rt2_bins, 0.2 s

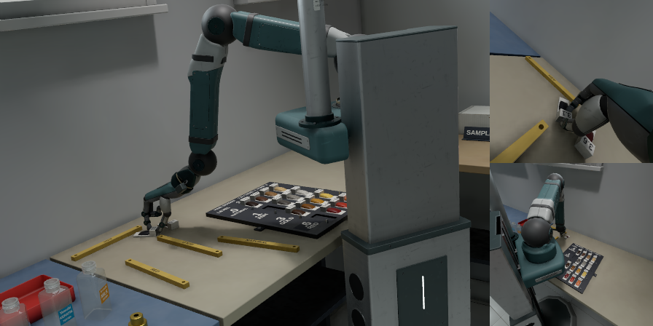R 365 489 23, 0 26 -96, 70 69 19, 7, tips 15 32 124, 16 62 125, 7 44 65. Base. Camera -1137 708 582, 92 -31 -26, -34 -93 -11

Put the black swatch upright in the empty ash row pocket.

0 129 127 128 147 146 106 255 128 128 128 128 128 128 128 128 128 128 128 128
